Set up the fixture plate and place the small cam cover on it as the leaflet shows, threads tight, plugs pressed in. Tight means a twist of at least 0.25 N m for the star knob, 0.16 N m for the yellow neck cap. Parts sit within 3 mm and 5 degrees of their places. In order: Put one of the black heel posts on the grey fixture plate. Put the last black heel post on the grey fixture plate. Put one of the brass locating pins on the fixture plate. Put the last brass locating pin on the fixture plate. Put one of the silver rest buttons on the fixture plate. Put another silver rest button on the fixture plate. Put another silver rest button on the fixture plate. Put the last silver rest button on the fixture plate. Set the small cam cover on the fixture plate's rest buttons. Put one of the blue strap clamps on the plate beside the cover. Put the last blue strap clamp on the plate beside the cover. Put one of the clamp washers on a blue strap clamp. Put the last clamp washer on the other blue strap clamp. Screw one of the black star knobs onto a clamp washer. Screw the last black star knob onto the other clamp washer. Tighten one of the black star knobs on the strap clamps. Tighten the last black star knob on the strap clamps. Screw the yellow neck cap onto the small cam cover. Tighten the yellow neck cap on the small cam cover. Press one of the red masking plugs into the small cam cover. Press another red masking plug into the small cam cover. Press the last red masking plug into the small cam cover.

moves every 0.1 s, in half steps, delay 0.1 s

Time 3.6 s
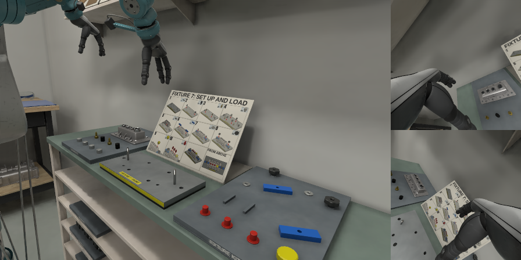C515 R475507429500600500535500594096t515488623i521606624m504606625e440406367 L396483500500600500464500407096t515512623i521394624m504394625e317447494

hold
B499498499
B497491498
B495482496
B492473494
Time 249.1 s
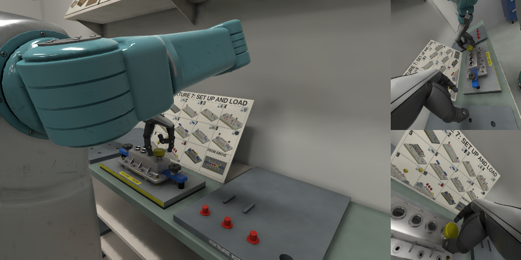C515 R481559418500600500574500568031t515515624i515578625m506544573e523486369 L421544466500600500401500512029t515484624i515422625m507456574e337492435

R498500499499396502500
R500502500499396502500e568496431
R499500502499398502500
R499498502499404502500
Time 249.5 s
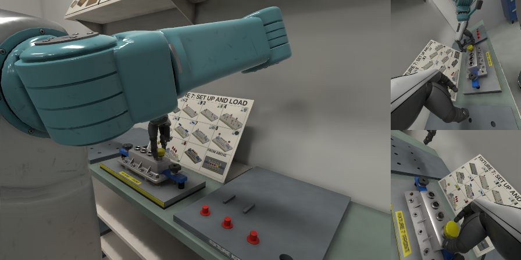C515 R480559417501600500514500599031t515515624i515578625m506544574e534485359 L421544466500600500401500512029t515484624i515422625m507456574e337492435

R500500500499412502500e526492459 Le502500501
R502500501501422503500
R502498504501432503500
R501498505502438501500
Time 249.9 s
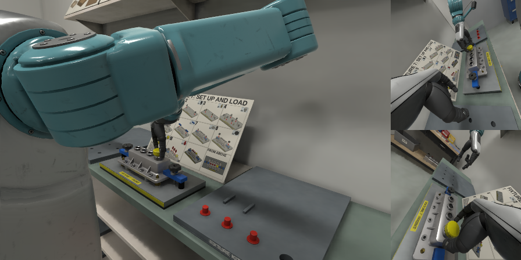C515 R480559417500600500448501585031t515515624i515578625m506544574e540483349 L421544466500600500401500512029t515484624i515422625m507456574e337492436

R500500504500440500500e517554498
R499500502500434500500e521596503
R500500500500424500500e509606512
R500500500500416500500
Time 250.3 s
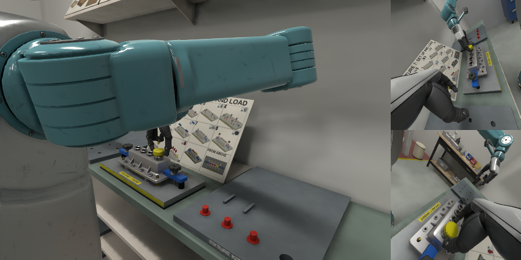C515 R480559418500600500418500557031t515515624i515578625m506544574e543494350 L421544466500600500401500512029t515484624i515422625m507456574e337492436

R498502499500406500500
R498502499500398500500
R499500502500394500500
R499500502500394500500e425506574
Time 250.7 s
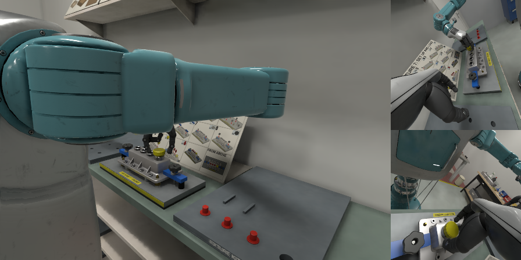C515 R480559418500600500401500489031t515515624i515578625m506544574e537507359 L421544466500600500401500512029t515484624i515422625m507456574e337492436

R497502501501394498500e417488572
R497500501502410497500
R499500502500450496500
hold
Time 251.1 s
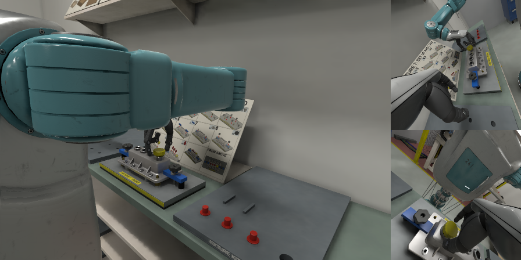C515 R479559418499600500430499429031t515515624i515578625m506544574e521507373 L421544466500600500401500512029t515484624i515422625m507456574e337492436

hold
hold
R500500500t500505500i500495500
R500500500500500500500
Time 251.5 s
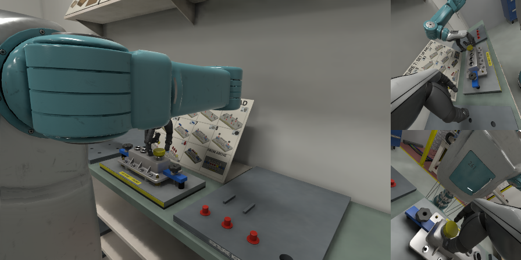C515 R479559418500600500432500427029t515516624i515577625m506544574e519507374 L421544466500600500401500512029t515484624i515422625m507456574e337492436

Rt500505500i500495500
Rt500504500i500495500
Rt500504500i500495500
Rt500504500i500499500
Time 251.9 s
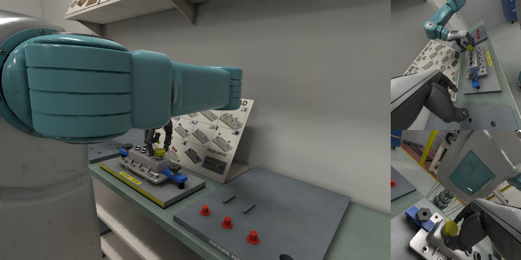C515 R479559418500600500432500427022t515521624i515572626m507544574e519507374 L421544466500600500401500512029t515484624i515422625m507456574e337492436

R500500500500516500500t500501500i501497500
R500502500500556500500t500506499i501492499m500500499e547496467
R500502500500590500500t501511498i502487497m500500497
R503500499500604500500t502513497i501487496
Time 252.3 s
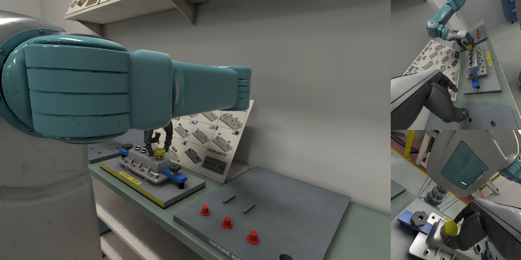C515 R479559418500600500415500448020t514522624i516570626m507544573e524507371 L421544466500600500401500512029t515484624i515422625m507456574e337492436

R503500499500606500500t503515497i501486497m500500497e574488427
R501500498500606500500m500500497
R499500497501602503500t504514497m500500497
R499500497501590503500m500500497e530446452
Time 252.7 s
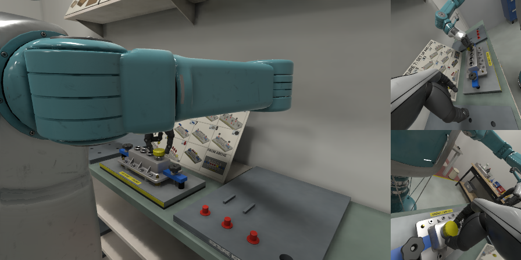C515 R480559418501600500403501523019t513522624i515569626m507544569e538504357 L421544466500600500401500512029t515484624i515422625m507456574e337492436

R499500497502580501500
R498500496500574500500t505514497m500500497
R496502495499570502500e500456488
R496502495499568502500m500500497e497480498
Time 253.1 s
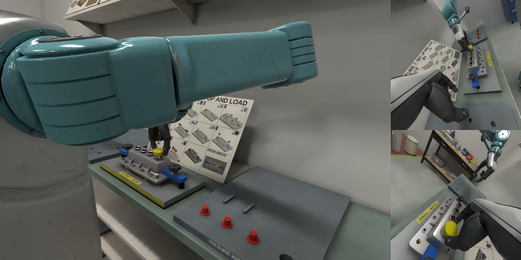C515 R480559418501600500432501573019t513522624i515569626m507544566e542492349 L421544466500600500401500512029t515484624i515422625m507456574e337492436

R495502497500572500500
R495502497500580500500
R494500499502586501500
R494500499500594500500
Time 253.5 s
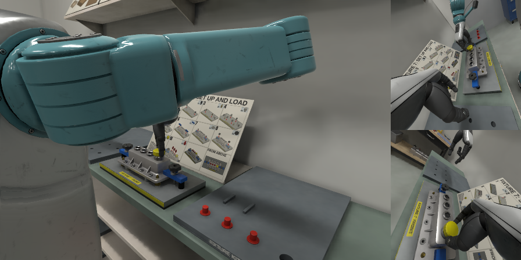C515 R480559418500600499481501598019t513522624i514569626m507544563e541490350 L421544466500600500401500512029t515484624i515422625m507456574e337492436

R493500500500602500500e444504569
R493502500501606498500t507514497m500501499
R493500500501606498500
R492500502501606498500e423512569
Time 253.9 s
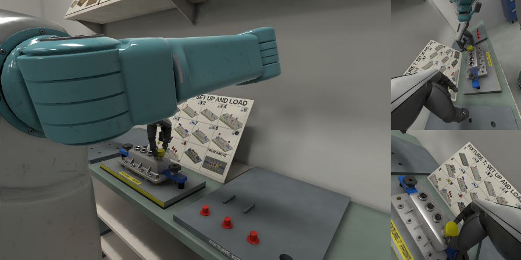C515 R480559417500600500554501584019t513522624i514569626m507545563e532492362 L421544466500600500401500512029t515484624i515422625m507456574e337492436

R493502505501606498500e420512562
R493500505501606498500e423494550
R493500505500604500500e419472541
R494500506500606500500e432498534
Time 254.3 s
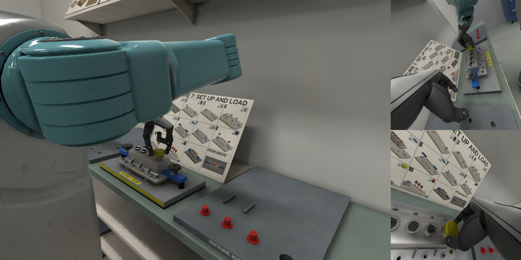C515 R480559417500600500599501513019t513523624i514570626m507545562e513491377 L421544466500600500401500512029t515484624i515422625m507456574e337492436

R494500506501600498500e457546526
R496500507501562498500e480546514
R499500506500522500500
R499500506
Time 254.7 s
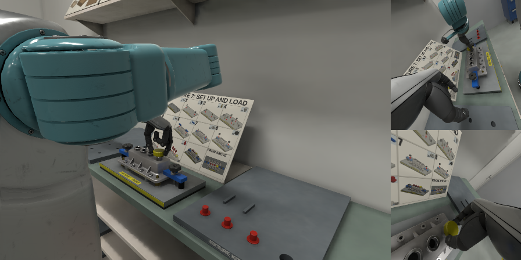C515 R479559417500600499594500466019t514524624i514571626m507545562e508498380 L421544466500600500401500512029t515484624i515422625m507456574e337492436

hold
hold
R499500502500500500500
hold
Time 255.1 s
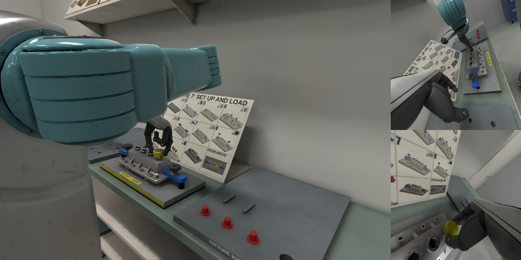C515 R479559417500600499594500466019t514524624i514570626m507545562e508498380 L421544466500600500401500512029t515484624i515422625m507456574e337492436

hold
hold
R500500500500500500500
hold
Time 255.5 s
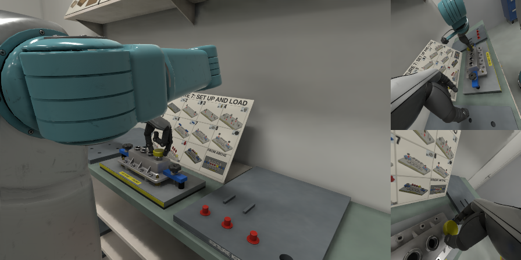C515 R479559416500600499594500466019t516524624i514570626m507545562e508498380 L421544466500600500401500512029t515484624i515422625m507456574e337492436

hold
hold
R500500500t502512498i502485496
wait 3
R499500506500502500500t501511498i502489497
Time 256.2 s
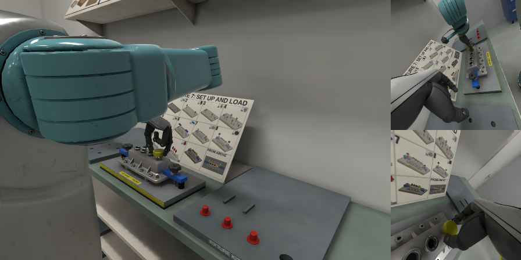C515 R479559416500600499594500466019t517523624i514569626m507545562e508498380 L421544466500600500401500512029t515484624i515422625m507456574e337492436

R498500511503504499500t500504499i500496499
Rt501499500i500499500
R500500507t501498500i500499500
Rt501497500i501500500
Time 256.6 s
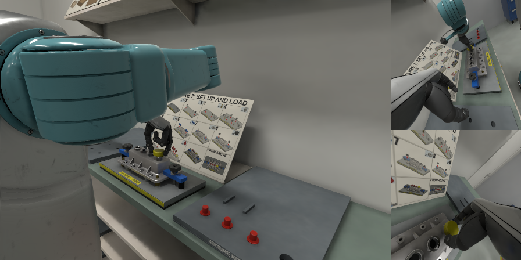C515 R479559417500600500593500464022t516522624i514573626m507545562e507498380 L421544466500600500401500512029t515484624i515422625m507456574e337492435

R500500504500494500500t501497500i501500500
R499500502500456500500t501495500i501504499m500500501e511476493
R500500500500416500500t499494500i500506499m500499505
R501500498500398500500i501506499m500499506e545464473
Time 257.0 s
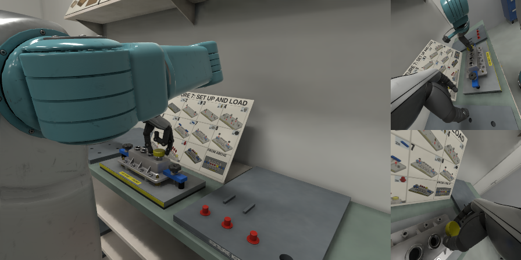C515 R479559418500600500599500486027t517518624i515576625m507545563e508496380 L421544466500600500401500512029t515484624i515422625m507456574e337492436

R501500498500396500500i500502500m500500506
R500500500500396500500m499500506e561472459
R500500500499396502500t499500500m499500505
R498500499499396502500i500499500e570486443
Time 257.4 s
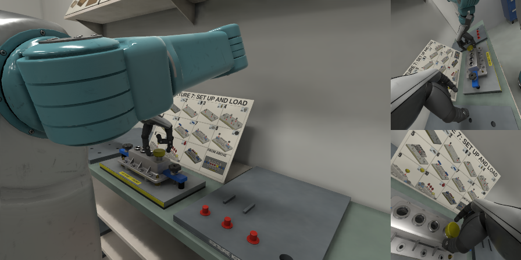C515 R479559418500600500574500567032t516515624i515579625m506544572e523488370 L421544466500600500401501512029t515484624i515422625m507456574e337492436

R500500500499396502500m500500502
R500500500500396500500e567492432
R501500498500396500500
R500500500499402502500
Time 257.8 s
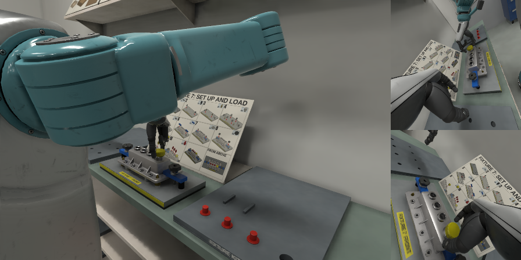C515 R479560417501600500505500600031t515515624i515579625m506544574e536487356 L421544466500600500401500512029t515484624i515422625m507456574e337492436

R502500501498410503500e528488459
R502500501501420503500
R502498504501432503500
R502500504499440502500
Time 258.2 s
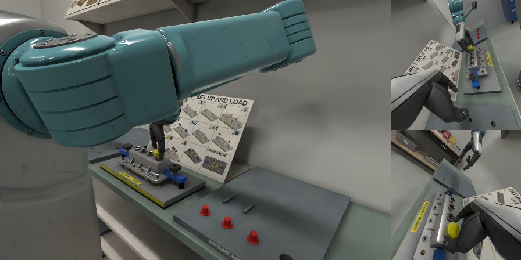C515 R479560417501600500447501585031t515515624i515579625m506544574e540484350 L421544466500600500401500512029t515484624i515422625m507456574e337492435

R501498505500438500500e513552501
R501500503500432500500e519596504
R501502498499424502500e506608513
R501502498500416500500
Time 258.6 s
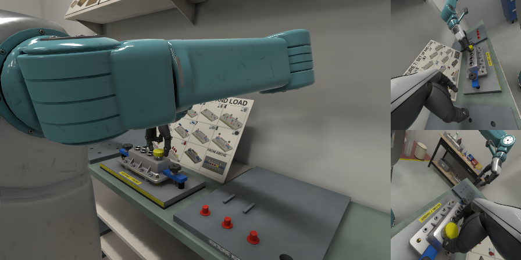C515 R479560418501600499417501556031t515515624i515579625m506544574e542495350 L421544466500600500401500512029t515484624i515422625m507456574e337492436

R500500500502406501500
R499500502502398501500
R499502502500394500500
R499500502501392498500e424504576
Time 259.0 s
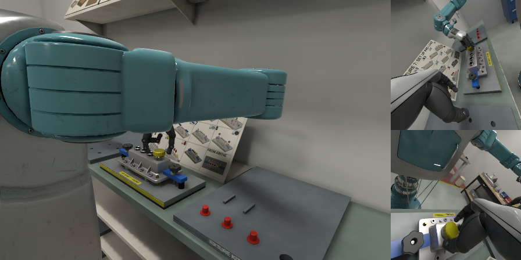C515 R479560418499600500402499478031t515515624i515579625m506544574e533509363 L421544466500600500401500512029t515484624i515422625m507456574e337492435

R497500501501394498500e417486572
R500500500499414497500
R502500501500454496500
hold
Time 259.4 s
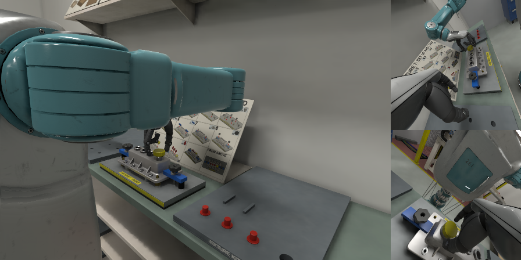C515 R479559418498600499430499428031t515515624i515579625m506544574e521508373 L421544466500600500401500512029t515484624i515422625m507456574e337492435

R502500501
hold
Rt500505500i500495500
hold
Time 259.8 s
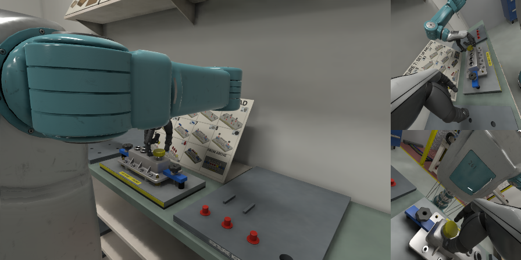C515 R479559418500600500432500427031t515515624i515578625m506544574e519507374 L421544466500600500401500512029t515484624i515422625m507456574e337492436

Ri500495500
Rt500504500i500495500
Rt500504500i500495500
Rt500504500i500495500
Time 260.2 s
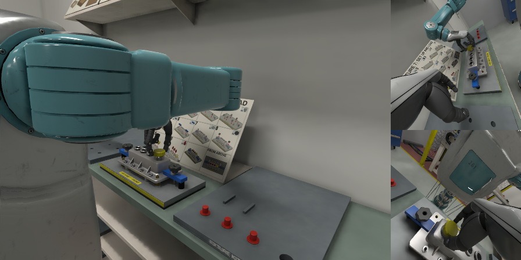C515 R479559418500600500432500427022t515521624i515572625m506544574e519507374 L421544466500600500401500512029t515484624i515422625m507456574e337492436

Rt500499500i500499500
Rt500506499i501493499m500500499
Rt501514497i502486497m500500497
Rt501520495i502481495
R500500500500520500500m500500497
R500500500500560500500t502520495i503480494m500500497e550498464
R501500498500592500500m500500497
